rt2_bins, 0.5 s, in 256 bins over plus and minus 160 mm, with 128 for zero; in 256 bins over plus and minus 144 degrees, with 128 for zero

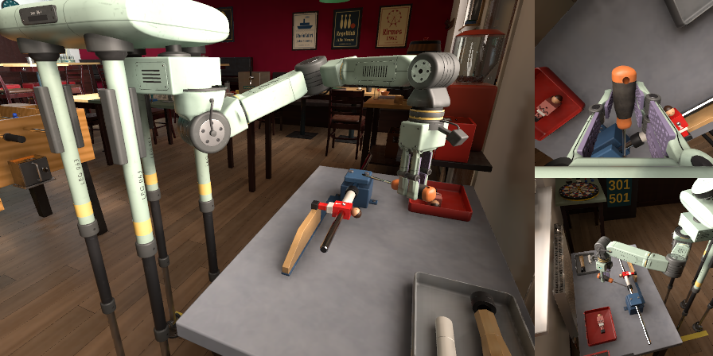R 742 60 910, 2 -2 -100, -61 -79 0, 32. Base. Camera 700 -639 1177, -39 85 -36, 91 41 -1

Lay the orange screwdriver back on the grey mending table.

0 153 135 126 128 129 166 254 128 128 128
